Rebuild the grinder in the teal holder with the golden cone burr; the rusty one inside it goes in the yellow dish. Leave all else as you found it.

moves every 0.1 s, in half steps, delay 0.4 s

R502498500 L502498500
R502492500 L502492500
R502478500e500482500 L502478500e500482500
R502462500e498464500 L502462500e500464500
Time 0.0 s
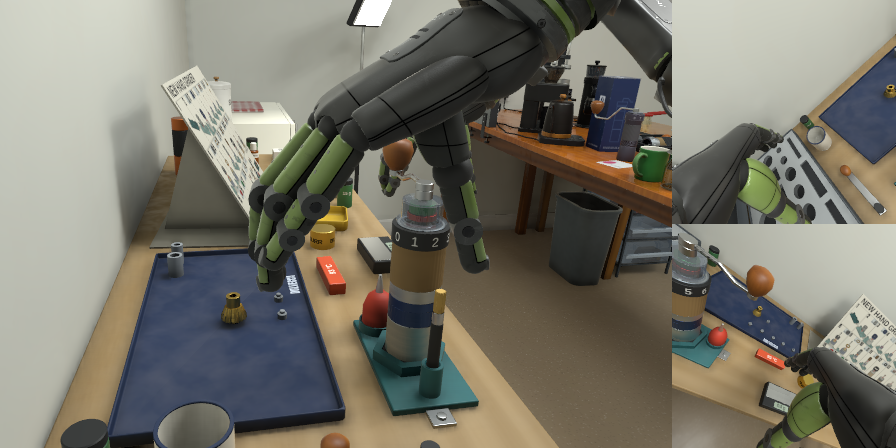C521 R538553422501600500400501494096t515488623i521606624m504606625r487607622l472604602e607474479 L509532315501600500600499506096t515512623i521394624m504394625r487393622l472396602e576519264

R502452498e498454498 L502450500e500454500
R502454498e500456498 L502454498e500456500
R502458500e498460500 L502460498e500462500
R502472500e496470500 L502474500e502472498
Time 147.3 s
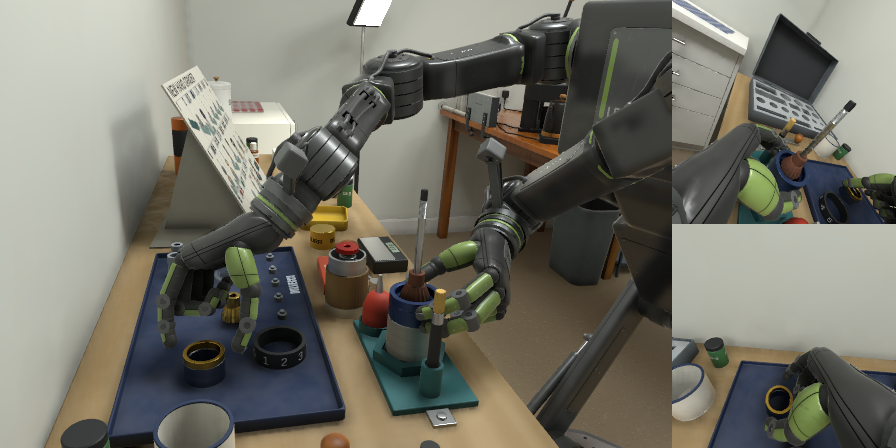C521 R471571360496586450400499506037t515511624i515582625m506544574r490540566l479539559e525518454 L526570370411537474471499596047t515484624i524421625m506421625r490457556l478458550e584510353

R580474540500462498500e483482578
R584484542502460498500
R582476538500460500500
R582484540500460500500
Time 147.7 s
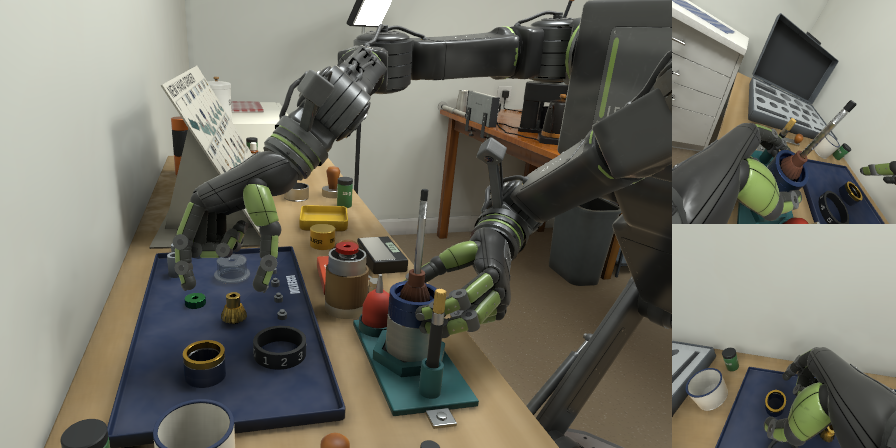C521 R482557366505587450401499488037t515511624i515582625m506544574r490540566l479539560e520509468 L526570370411537474471499596047t515484624i524421625m507421625r490457556l478458550e584510353

R582482540500462498500
R582480540502462498500e501486554
R584484532502460498500e504484542 Le498498504
R582492512500462500500e504490518
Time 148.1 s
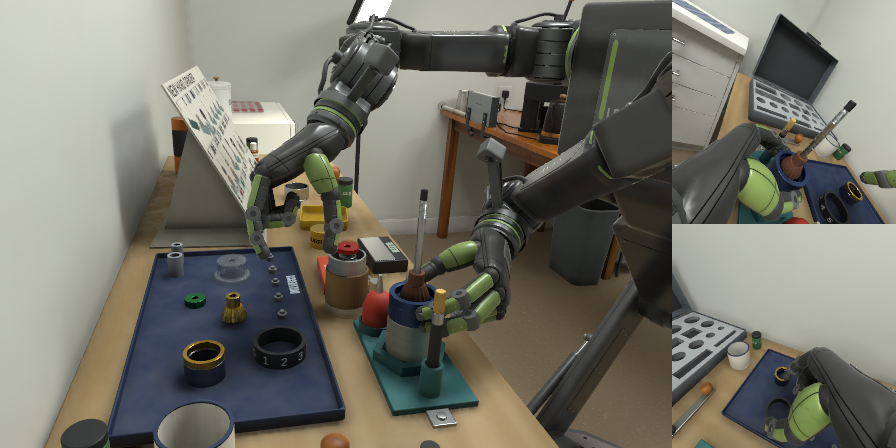C521 R498554374517587453407499464037t515511624i515582625m506544575r490540566l479539560e519508484 L526570370411537474471500596047t515484624i524422625m507421625r490457556l478458550e584511353

R575506485500470500500
R552518455502482498500
R528528439
R513538452
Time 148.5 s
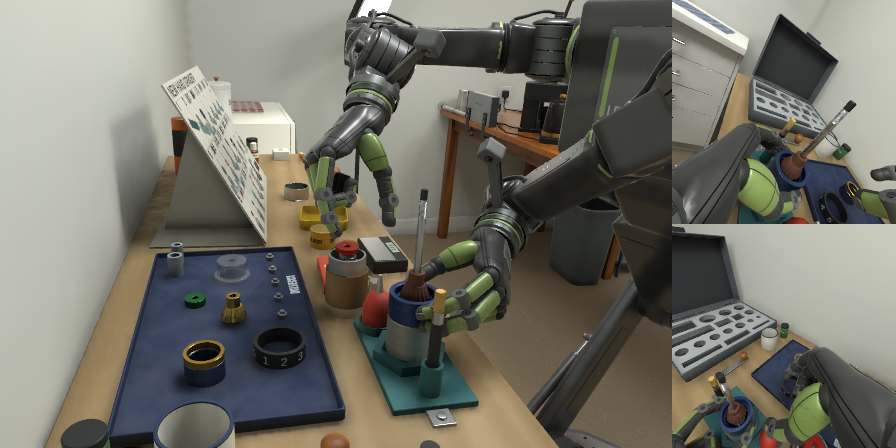C521 R516550382530587460420500439037t515511624i515582625m506544575r490540566l479539560e519505493 L526570370411537473471500596047t515484624i524421625m507421625r490457556l478458550e584510353

R508536475
R503524494
R502510500
R502504500
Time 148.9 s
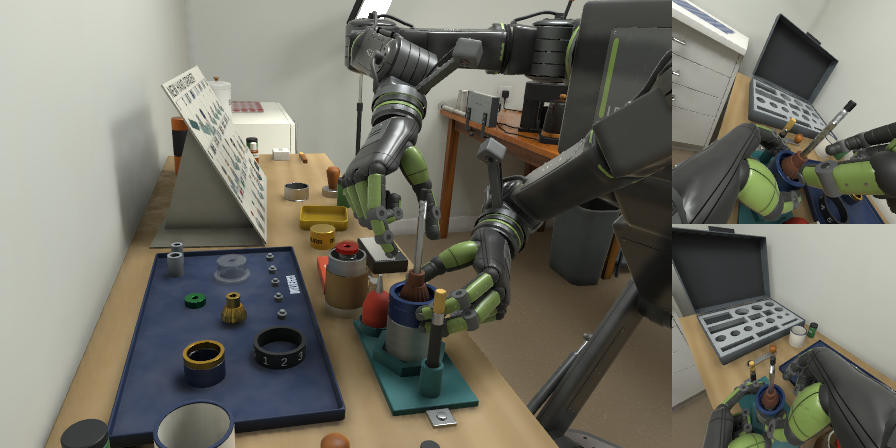C521 R525555372535587465428501431037t515511624i515582625m506544575r490540566l479539560e519509482 L526570370411537474471499596047t515484624i524422625m507421625r490457556l478458550e584510353

R502500500
hold
hold
Rt500509500i500492500
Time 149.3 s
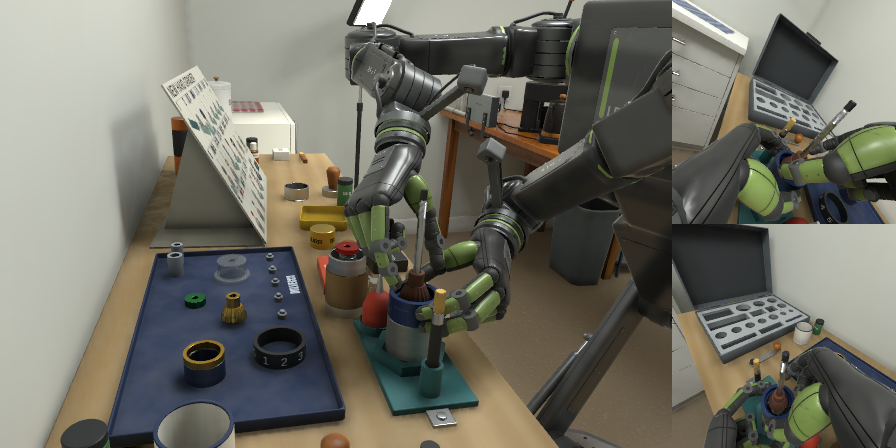C521 R525560371535587464428501431037t515511624i515582625m506544575r490540566l479539560e519511481 L526570370411537474471500596047t515484624i524422625m507421626r490457556l478458550e584510353

Rt500512500i500488500
Rt500511500i500488500
Rt500510500i500488500
Rt500509500i501488500
Rt500509500i501489500 Lt502469492m499516496
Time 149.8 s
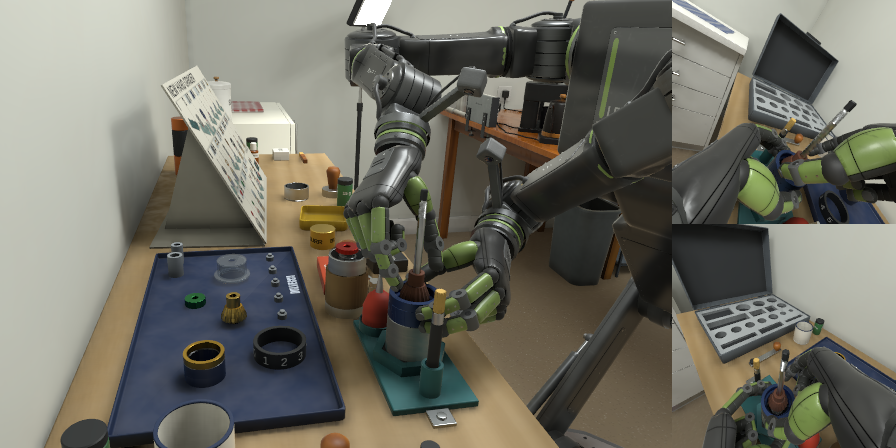C521 R525560371535587464428501431027t515518624i515575625m506544574r490540566l479539560e519511481 L526570370411537474471499596047t515484624i524422625m507421626r490457556l478458550e584510353

Rt499509500i500494500
Rt500500499i500496498m500500499
Rt500501499i501493497m500500497r500500498l500500498
Rt501505497i502489496r500500497l501500497
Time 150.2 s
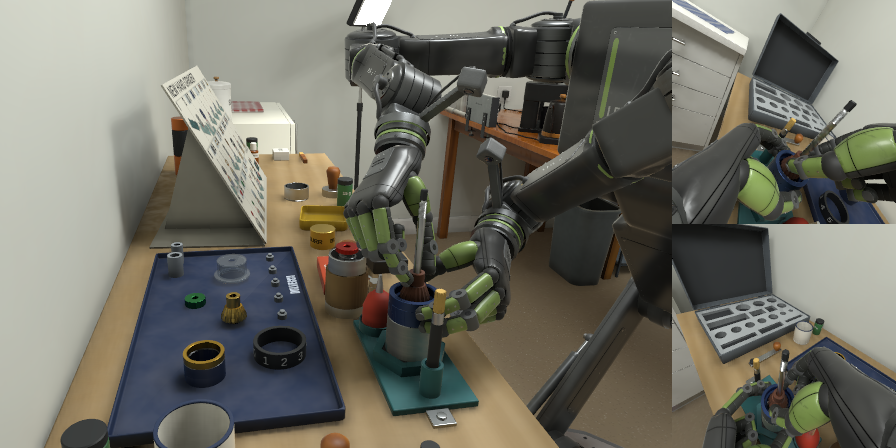C521 R525560371535587464428501431008t515530624i516562626m506544574r490540566l479539560e519511481 L526570370411537474471500596047t515484624i524422625m507421625r490457556l478458550e584510353

Rm500500497r500500497
Rt501507498i502488497m500500497r500500497l501501497
Rm500500497r500500497
Rm500500497r500500497l500500498
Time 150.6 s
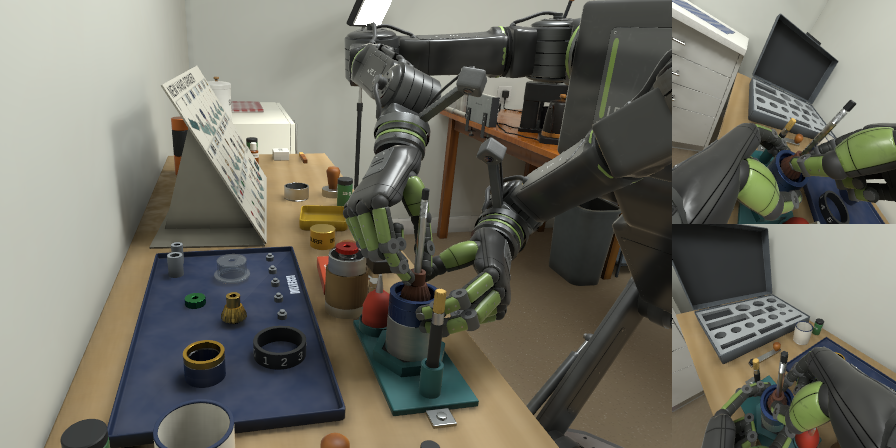C521 R525560371535587464427501431005t515532623i516560625m506544572r490540564l479539558e519511481 L527569370411537474471500596047t515484624i524422625m507421625r490457556l478458550e584510353

Rm500500497r500500497l500500498
Rm500500497l500500498
Rm500500497r500501497l500501498
hold
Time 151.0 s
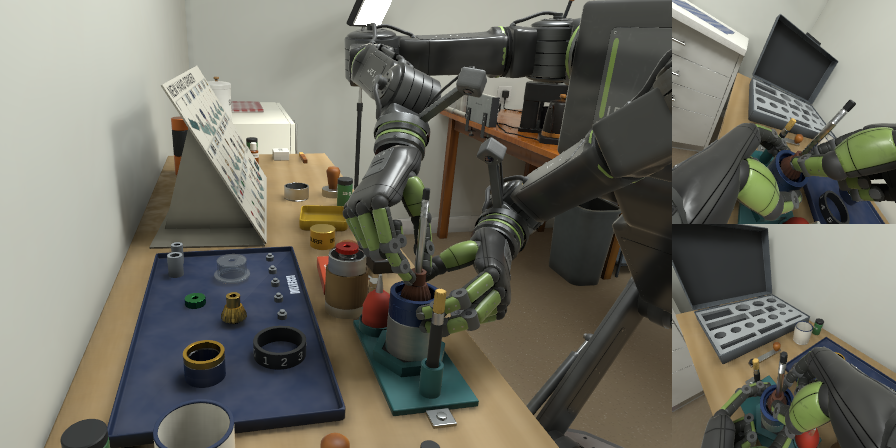C521 R525560371535587464427501431004t515533623i516559626m506544568r490540560l479540554e519511481 L527569370411537473471500596047t515484624i524422625m507421625r490457556l478458550e584510353

Rm500500497l500501499
R504496500
R502490500r500501499l500501499
R502480498
R504462500
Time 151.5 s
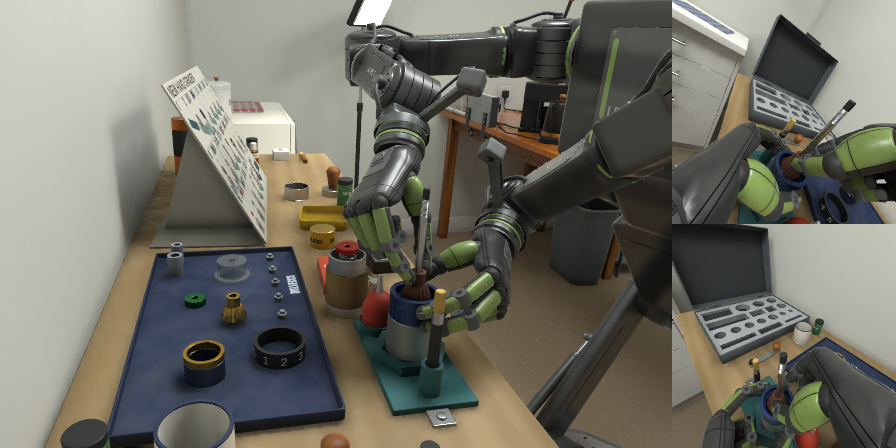C521 R525560371535587464427501431005t515533623i516559626m506545564r490541557l478541552e519511481 L527569370411537473471500596047t515484624i524422625m507421625r490457556l478458550e584510353

R504444500t501508498r499502499e498468500
R504426500e500454502
R502412500
R502398500
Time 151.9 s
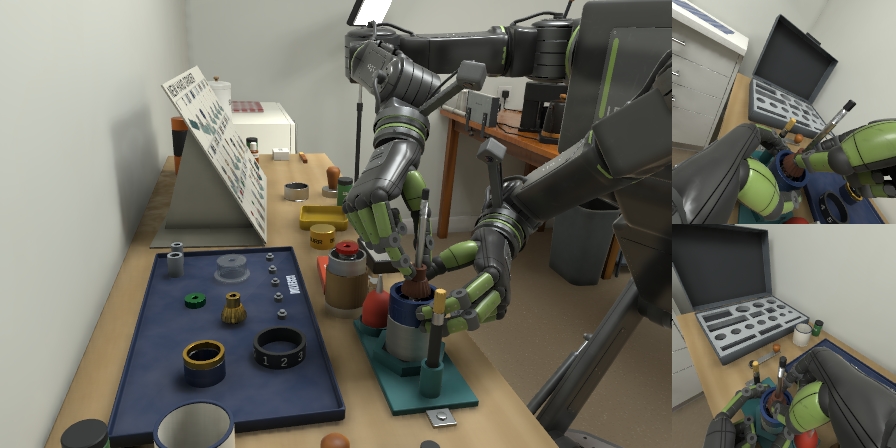C521 R525556371535587464427501431005t515532623i516559626m506545563r490542556l478542551e519509481 L527570370411537473471500596047t515484624i524422625m507421625r490457556l478458550e584510353

R501394506
R497412530
R488440557e505474552
R480480584e506496582
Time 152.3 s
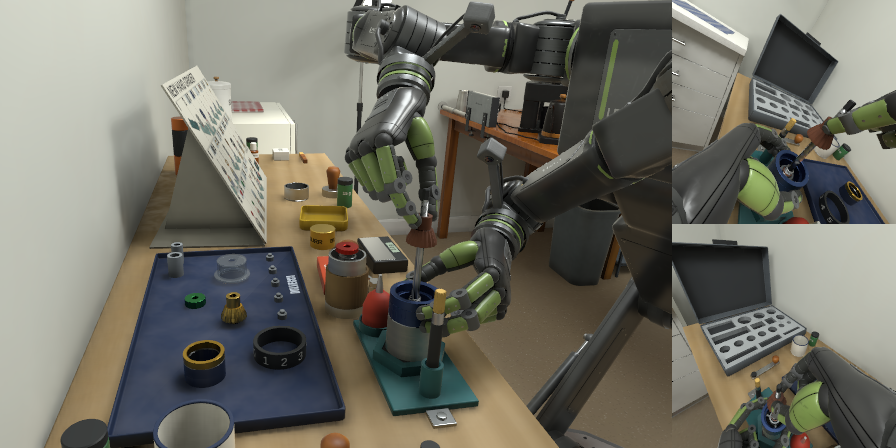C521 R525535371535587464428501431005t515532623i516558626m506545563r489543556l478542551e519499481 L527570370411537474471500596047t515484624i524422625m507421625r490457556l478458550e584510353

R477510599e510518600
R476524605e518524603
R476524603
R478524603
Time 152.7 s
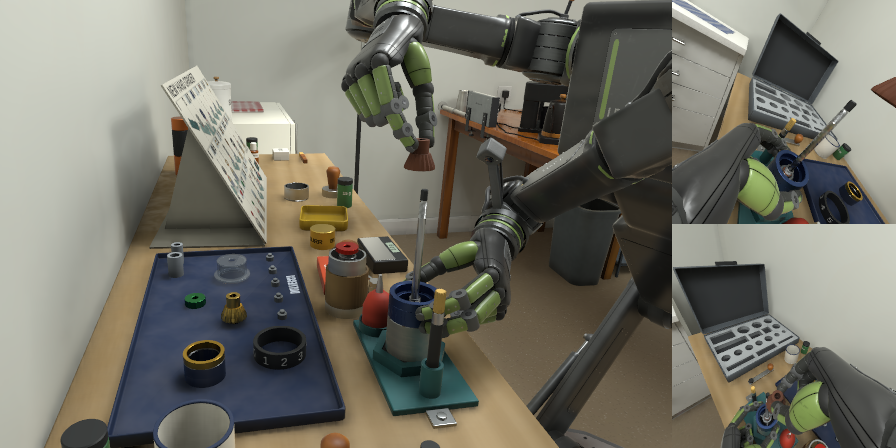C521 R522526382534587464427500431005t515532624i516558625m506545563r489543556l478542551e520494492 L527570370411537474471500596047t515484624i524422625m507421625r490457556l478458550e584510353

R478524603
R476524603
R476522603t503509498m500501500
R478524603
